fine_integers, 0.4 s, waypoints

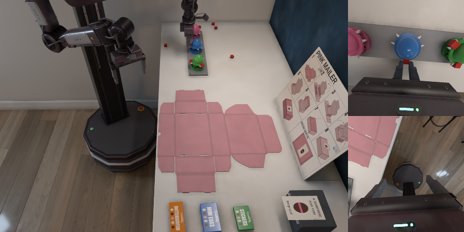R 375 2 985, 0 0 -100, 0 -100 0, 110. L 143 433 860, 0 0 -100, 87 -50 0, 15. Base. Camera 1199 -264 1698, -57 33 -75, 50 86 -1
37539,155,98523,31393,2,-32,11000,14316,43321,86035,-27172,-15766,-81,1467,0,0,0

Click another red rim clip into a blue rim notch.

37543,145,98526,31408,1,-25,11000,14169,43234,86045,-27194,-15741,-35,2967,-13,-16,1
